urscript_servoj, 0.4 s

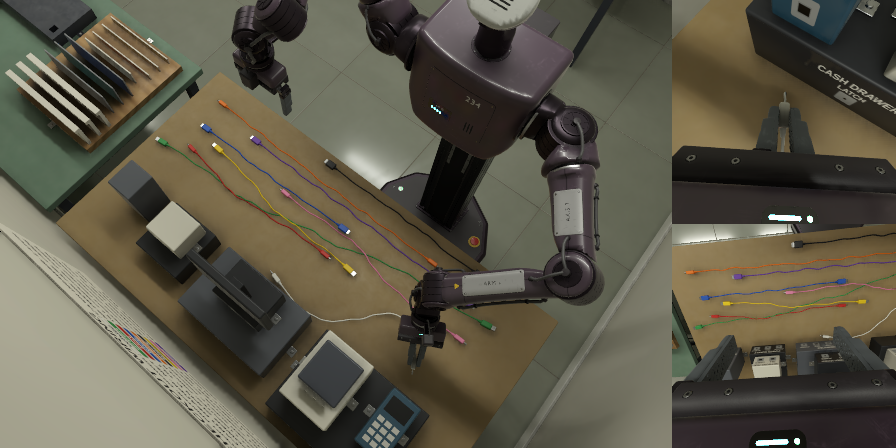R joints 3 143 14 113 -78 54 125, 380 -343 464, 0 0 -100, 0 100 0, 110. L joints 89 38 -126 96 -50 -44 -7, 566 266 72, 56 31 -77, 47 -88 -1, 11. Torso joints 843. Base. Camera 807 233 1475, -27 -24 -93, -64 77 -1
servoj([0.0507, 2.4925, 0.2523, 1.9680, -1.3538, 0.9471, 2.1821]) # right
rq_move(0) # right
servoj([1.5505, 0.6712, -2.1916, 1.6792, -0.8673, -0.7740, -0.1284]) # left
rq_move(230) # left
set_torso([0.843])
set_base([0.000, 0.000, 0.0000])

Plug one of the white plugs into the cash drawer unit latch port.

servoj([0.0473, 2.4921, 0.2529, 1.9668, -1.3522, 0.9448, 2.1831]) # right
servoj([1.4717, 0.7853, -2.1683, 1.7172, -0.4217, -0.6977, -0.8308]) # left
rq_move(254) # left
set_base([0.000, 0.000, 0.0002])
